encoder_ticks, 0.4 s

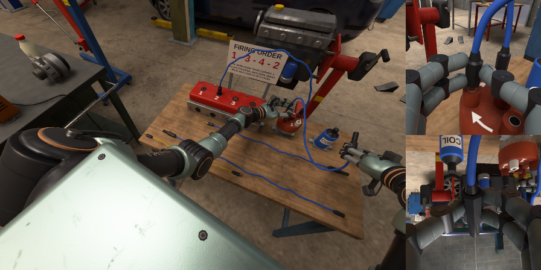R joints 9 15 121 28 -74 -98, 591 -221 236, 77 28 -57, -34 94 0, 14, tips 0 -16 145, 12 15 146, -12 14 146. L joints 35 -10 46 86 -30 -7, 769 5 151, 80 -59 -10, -59 -81 2, 9, tips 0 14 144, 12 -13 146, -12 -13 146. Torso joints 745. Base. Camera 113 39 695, 47 31 -83, 55 -83 0
2150,2222,3430,2365,1202,934,14,0,-16,145,12,15,146,-12,14,146,2442,1938,2575,3030,1711,1972,9,0,14,144,12,-13,146,-12,-13,146,745,0,0,2048

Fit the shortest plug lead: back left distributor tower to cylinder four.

2155,2220,3423,2365,1201,931,0,0,9,132,12,-6,136,-12,-5,137,2475,1943,2473,3147,1711,1845,0,0,-20,123,12,16,130,-12,15,131,745,0,0,2048
